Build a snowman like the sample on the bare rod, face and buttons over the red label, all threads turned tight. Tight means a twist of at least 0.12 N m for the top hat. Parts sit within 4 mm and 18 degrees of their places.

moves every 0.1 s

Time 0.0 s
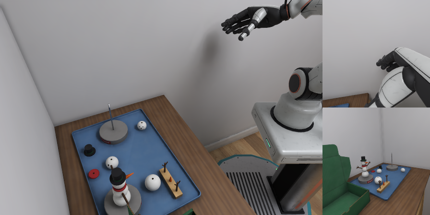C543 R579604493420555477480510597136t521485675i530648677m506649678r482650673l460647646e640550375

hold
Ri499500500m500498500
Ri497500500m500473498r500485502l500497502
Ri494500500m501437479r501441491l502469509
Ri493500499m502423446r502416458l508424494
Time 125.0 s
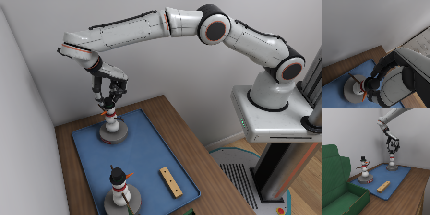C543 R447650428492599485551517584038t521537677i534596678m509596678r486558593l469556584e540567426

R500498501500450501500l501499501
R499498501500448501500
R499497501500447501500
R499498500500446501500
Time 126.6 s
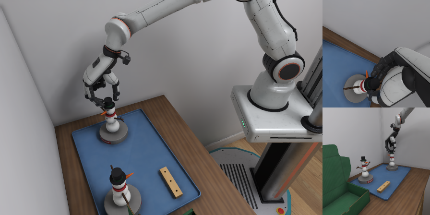C543 R447649427517598507408518465038t521537677i534596678m509596678r486557594l470555585e561542440

R501499500499470500500
R501500500498467500500
R502500500498465499500
R502499500499462499500
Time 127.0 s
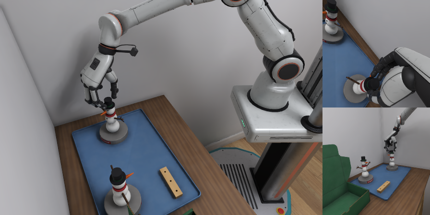C543 R447649427512598514435518426038t521537677i534596678m509596678r486557594l470555585e555547443

R502499500499459499500
R502500500499456499500
R503500501499455499500
R503500501499456498500
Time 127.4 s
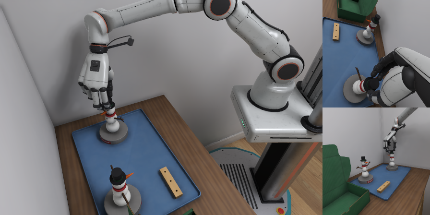C543 R447649427500598517494517402038t521537677i534596678m509596678r486557594l470555585e544559444

R503501501500457498500
R503502501500462498500t501507500i500494500m500495500
R503501500500470498500
R503501500501481498500t500506500i500494500m500494500
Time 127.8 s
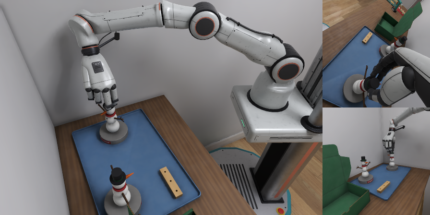C543 R446649427491599514549517414029t521542677i534592678m509592678r486557594l470555585e535575442

R503501500501492498500t500506500i500499500m500494500
Rt500500499m500495500
R502500500500500499500t500503499i500498499m500499499
Rt501508498i499495499m500498498r500500499l500500499
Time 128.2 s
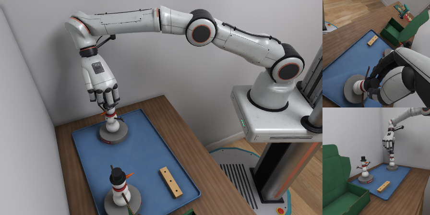C543 R447650427491599514555517418026t521542677i534590678m509588678r486557594l470555585e533579441

Rt501513497i499494499m500497498r500500496l501500496
Rt501514497i499494499m500495499
Rt501514496i499494498m500495498r500500496l501501496
Rt501515496i499494498m500495498r500500496l501501496
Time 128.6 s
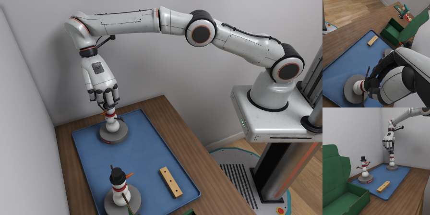C543 R447650427491599514555517418024t521543677i534589678m509588678r486557590l470556581e533579441

Rr500500496
R501499501500507500500r500501496l500501497
R501499500500516500500t502514496r500501496l500501497
R501499500500527500500
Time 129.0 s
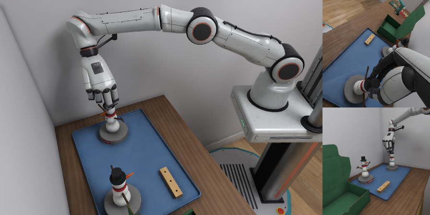C543 R447650427493599515546517413024t520544677i534589678m509588677r487557585l470557576e534576442

R500499500500537501500r499501496l500501497
R500499501500543501500
R500499501500545502500
R500499501500545502500r500502498l500501498
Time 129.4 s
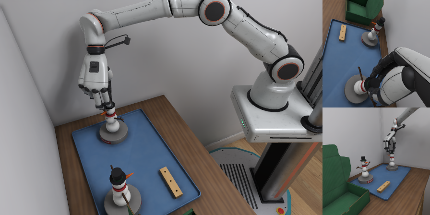C543 R447650427505598518487518402024t521544677i534589678m509588677r486558581l469558573e544560444

R501499501500544502500
R501499502500542502500
R501499502500540502500r499502499
R501499501500537502500
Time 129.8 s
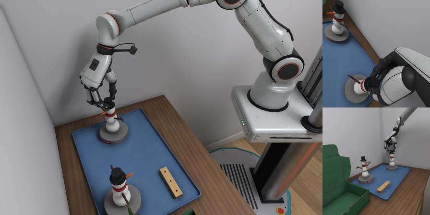C543 R447650427514598512431518429024t521544676i534589678m509589677r486560579l469559572e554547443

R501499501501534501500
R501499501501532501500
R502499501501529501500
R502499501501528501500
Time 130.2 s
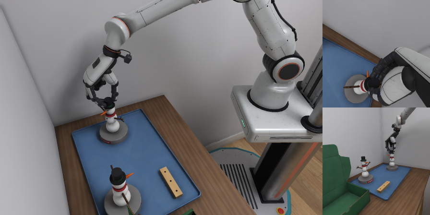C543 R447650428518598504406518470024t521544676i534589678m509589677r485561579l469559572e561542440

R501499501501528500500
R501499501501528500500
R502499501502528500500
R502499501502528500500
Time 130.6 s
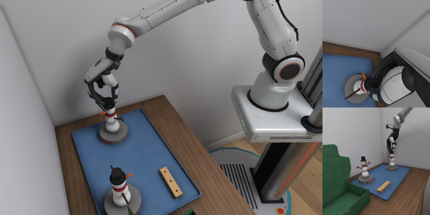C543 R447650428518598497402518511024t521544676i534589678m509589677r485561579l469559572e563540437

R502499501501530500500
R502499501501532500500
R502499501501537499500t503513497i499492498
R502499501501542499500
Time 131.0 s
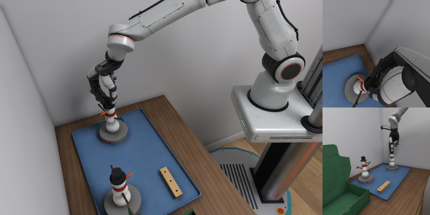C543 R447650428514598489420518557023t521544676i534589678m509589678r485561579l469559572e562541433

R502499501501546499500
R502499501501550499500
R502499501501553499500
R503499500501553499500
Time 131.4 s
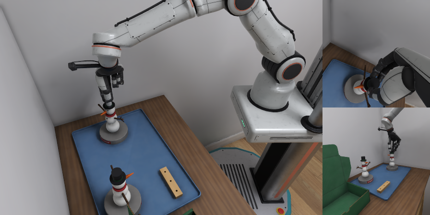C543 R447650428503598482479518596023t521544677i535589678m509588677r485561579l469559572e553549428

R503499500500553499500
R502499500500553499500
R502499500500551499500
R502499500499547499500
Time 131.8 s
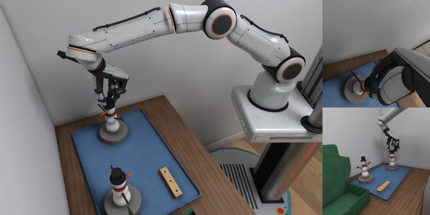C543 R447650427490599487555517582023t521544677i535589678m509588677r485561579l469559572e540567426

R502499500499537499500
R502499500499527499500t502511497i498493498m500496499
R502499501499516500500t501505499i499497499m500498499
Rt500499500i500501500m500501500
